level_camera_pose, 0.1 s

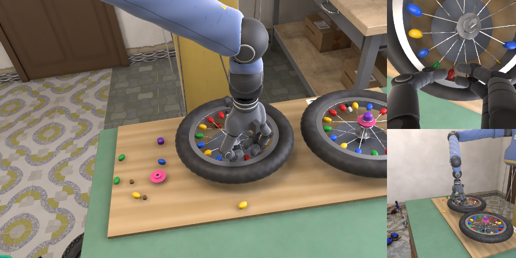R 65 698 655, -1 100 5, 86 -2 52, 15, tips 0 -20 159, 15 18 160, -15 18 160. Camera 789, -8 67 74, 99 11 0
R516675414499600505586498552015t500500500i500500500m500500500

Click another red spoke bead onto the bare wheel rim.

R516675414499600505586498551006t500505500i500495500m500495500
